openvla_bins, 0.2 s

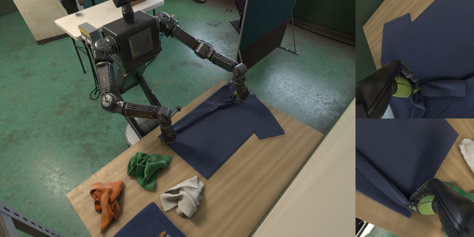R -64 102 1258, -35 23 91, 58 81 2, 0, tips 16 40 126, 23 53 127, 4 54 126, -13 48 122, -28 49 109. L 368 -115 1408, -23 38 89, -65 -75 16, 0, tips 15 -40 125, 22 -53 126, 3 -47 125, -12 -47 122, -28 -49 109. Base. Camera 1849, -5 -65 -76

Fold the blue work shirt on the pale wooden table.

130 130 127 127 129 127 37 125 95 138 130 153 133 128 147 131 128 144 128 128 143 128 130 131 128 125 130 126 35 125 161 138 129 102 134 127 110 131 127 112 129 128 113 128 128 128 128
